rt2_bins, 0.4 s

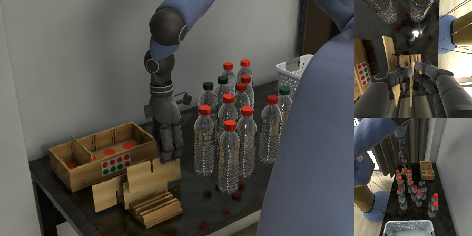R 539 76 919, -6 0 -100, -96 28 6, 0, tips 0 -11 176, 15 9 177, -15 9 178. Camera -353 852 1643, 65 -60 -46, -68 -73 -2

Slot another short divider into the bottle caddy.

0 163 129 172 124 129 51 255 128 128 128 128 128 128 128 128 128
